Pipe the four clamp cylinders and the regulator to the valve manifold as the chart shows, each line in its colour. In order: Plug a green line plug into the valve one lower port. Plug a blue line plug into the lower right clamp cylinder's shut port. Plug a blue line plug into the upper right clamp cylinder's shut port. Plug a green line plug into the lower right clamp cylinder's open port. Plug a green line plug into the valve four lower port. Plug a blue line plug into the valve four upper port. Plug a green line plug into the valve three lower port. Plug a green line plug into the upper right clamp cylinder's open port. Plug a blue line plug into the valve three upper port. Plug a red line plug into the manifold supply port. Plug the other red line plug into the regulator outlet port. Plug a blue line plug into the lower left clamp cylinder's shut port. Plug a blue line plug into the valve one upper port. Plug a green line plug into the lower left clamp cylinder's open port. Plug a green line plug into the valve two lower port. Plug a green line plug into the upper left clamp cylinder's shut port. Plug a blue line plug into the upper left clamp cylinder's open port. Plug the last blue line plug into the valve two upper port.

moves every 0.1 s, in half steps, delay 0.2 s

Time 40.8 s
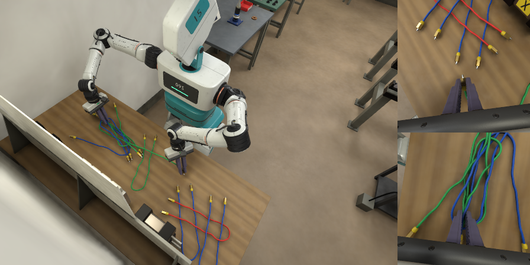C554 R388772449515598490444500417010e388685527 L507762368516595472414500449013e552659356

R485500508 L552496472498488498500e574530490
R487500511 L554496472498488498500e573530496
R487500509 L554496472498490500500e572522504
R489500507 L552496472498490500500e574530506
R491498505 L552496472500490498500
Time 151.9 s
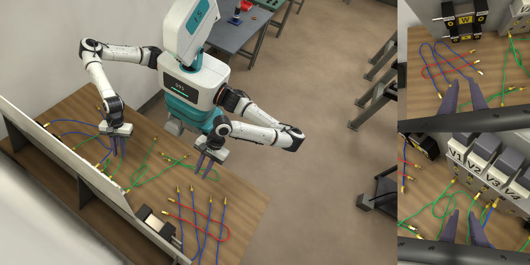C554 R431734376501595468400500495026e394660464 L522718347479593470417500556026e608675370

R532518536502426500500e484526514
R532522538500428500500e487530511
R530524540500428500500e489532505
R530524540500426500500e492530499
R530526540500426500500e497528490
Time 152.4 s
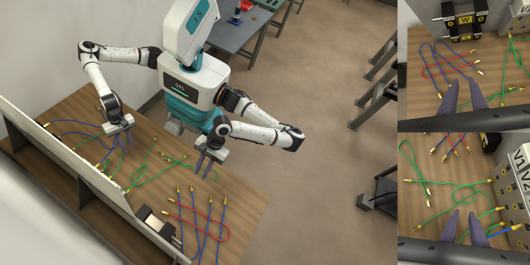C554 R440738386521595476426499433026e389668468 L522718347479593470417500556026e608675369

R530526540502428500500
R528524539502428500500
R527524541500426500500
R525524541500426500500
R525524541500428500500
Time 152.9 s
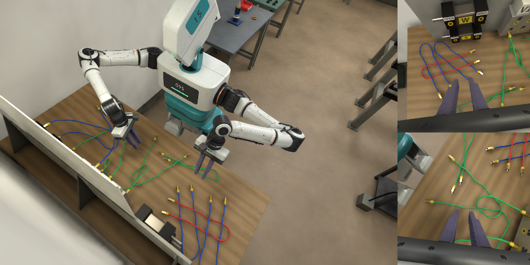C554 R448745397531595496487500401026e389675464 L522718346480593470417500556026e608675369

R525524541500428500500e514514469
R524524541500426500500e516512468
R522522541500426500500e516510470
R522524539500428500500e518510468
R520524538502430500500e520512466
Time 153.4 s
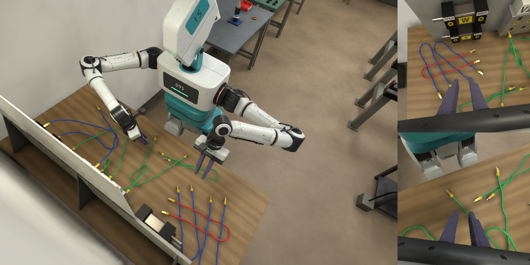C554 R455752409527595517555499416026e392679456 L522718347480593470417500556026e608675369

R518526536502430500500e520512468
R516526532500438500500
R513526526500452500500
R510524517500466500500
R505518509500482500500
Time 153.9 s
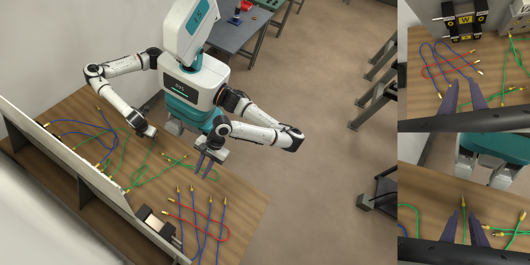C554 R460758418513595529592499461026e397682449 L522718346480593470417500556026e608675369

R502512504500492500500
hold
hold
hold
R503508506500502500500
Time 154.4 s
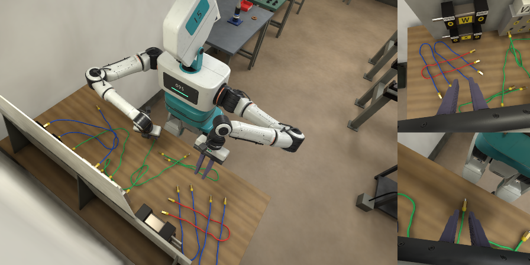C554 R461762420507595531597500478026e399685446 L522717347480593470417500556026e608675369

R504518515
R505530523
R509536527
R506536521
R503530510500502500500
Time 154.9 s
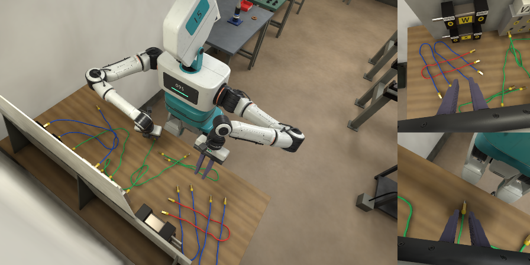C554 R462767424508595531597500477026e398688447 L522718347479593470417500556026e608675369

R502522502
R500514500
hold
hold
R500500500500500500474
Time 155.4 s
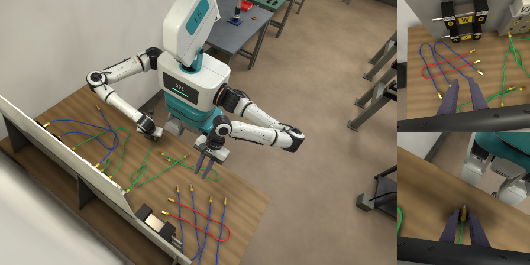C554 R463774426508595531597500476026e398691447 L522718346480593470417500556026e608675369

hold
hold
hold
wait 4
R500490500
R500476500
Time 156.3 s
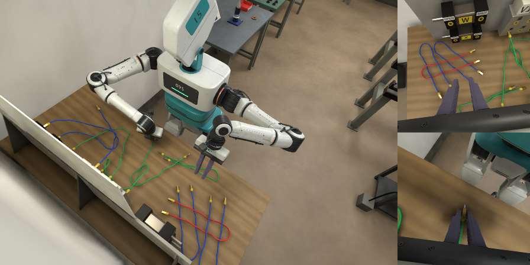C554 R463774426508595531597500476015e398691447 L522718346480593470417500556026e608675369

R500458500
R498444500500502500500e495464506 Le500498500
R490436499502510498500e490460515
R480436496502522500500
R469444492500540500500
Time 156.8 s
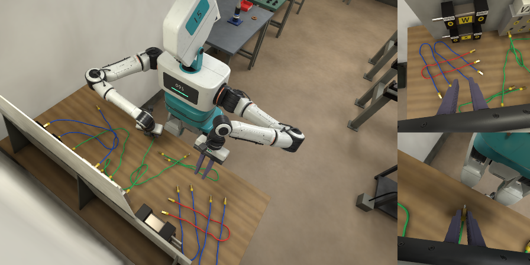C554 R462763426509595531597499475015e396683450 L522717346479593470417500556026e608674369

R459454491500552500500
R449460488500562498500
R443466485502568500500
R441468485502570500500
R439468485500570500500e477484578
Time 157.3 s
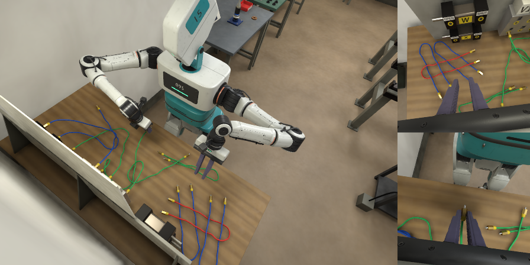C554 R451750424522595523575499434015e387678467 L522718347479593470417499556026e608674370

R439468485500570502500e484480573
R439468485500570502500
R438468483500570502500
R436468483500570500500
R436468483500572500500
